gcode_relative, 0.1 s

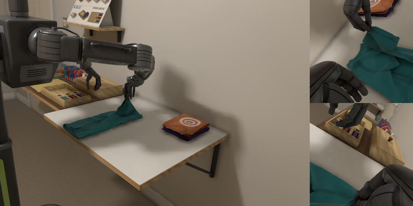R 544 -45 912, -12 6 -99, 22 98 3, 0, tips 13 38 105, 19 45 106, 3 41 106, -10 38 102, -24 40 92. L 435 124 940, -26 -4 -97, -86 47 21, 25, tips 13 -21 104, 18 -58 105, 3 -58 105, -10 -58 102, -23 -60 92. Base. Camera -318 -1037 1385, 69 63 -35, 69 -72 7

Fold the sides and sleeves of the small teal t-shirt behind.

T1 G91 G1 X0.2 Y-11.0 Z0.8 A0.9 B-0.3 C0.4 S0.0
